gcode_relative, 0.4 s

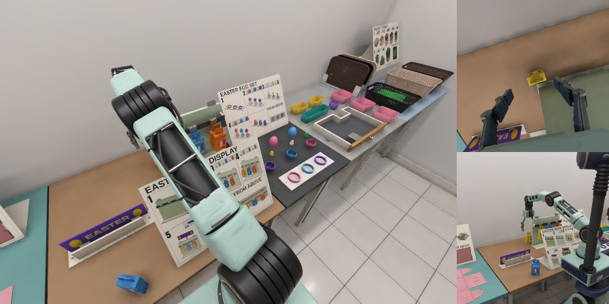R 702 29 158, 2 0 -100, -1 -100 0, 100. Base. Camera -11 90 694, 60 -40 -70, -55 -83 0

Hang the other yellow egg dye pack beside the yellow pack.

G91 G1 X-0.1 Y0.3 Z-8.7
